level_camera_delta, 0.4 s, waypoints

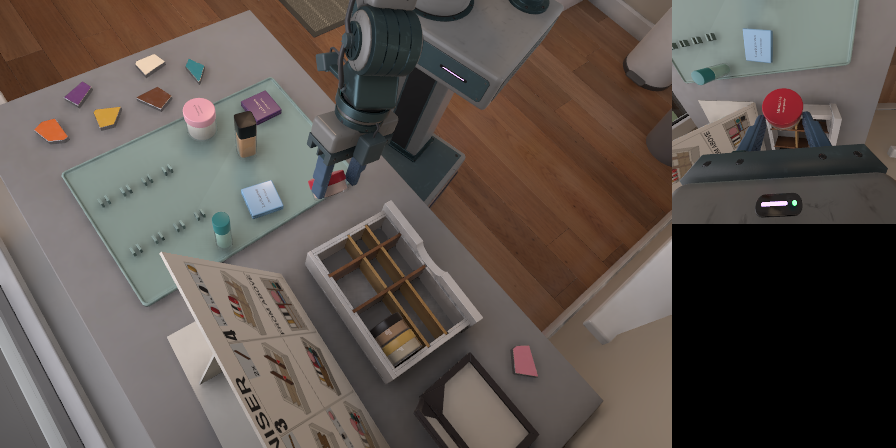R 83 581 369, -10 97 -22, 81 21 55, 52. Camera 721, 13 88 46, 99 -14 0

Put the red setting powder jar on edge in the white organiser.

R559504372466495457492
